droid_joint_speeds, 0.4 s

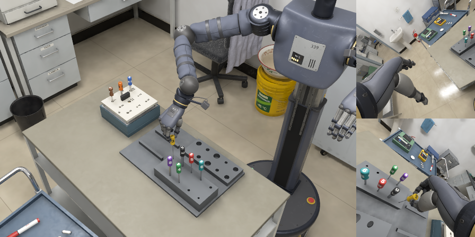R joints 60 57 -71 103 42 -65 59, 586 -294 1042, 0 0 -100, 99 -13 0, 5, tips 15 33 124, 16 62 125, 6 44 68, -10 41 60, -21 40 54. L joints 109 68 -75 122 88 -87 44, 458 255 1341, 0 0 -100, -98 19 0, 96, tips 15 12 123, 21 -106 124, 4 -106 125, -13 -107 122, -28 -104 102. Torso joints 852. Base. Camera 1413 362 2143, -58 -44 -69, -60 80 0

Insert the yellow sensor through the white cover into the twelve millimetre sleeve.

[0.34, 0.19, 0.11, 0.18, 0.39, -0.32, -0.12, 1.00, 0.000, -0.003, 0.000, 0.000, 0.000, 0.000, 0.000, 0.003, -0.003, 0.000, 0.001, -0.003, -0.001, 0.002, -0.004, 0.01, -0.01, 0.00, 0.00, 0.00, -0.01, 0.00, 0.00, 0.000, 0.000, 0.000, 0.000, 0.000, 0.000, 0.000, 0.000, 0.000, 0.000, 0.000, 0.000, 0.000, 0.000, 0.000, -0.002, 0.000, 0.000, 0.000]
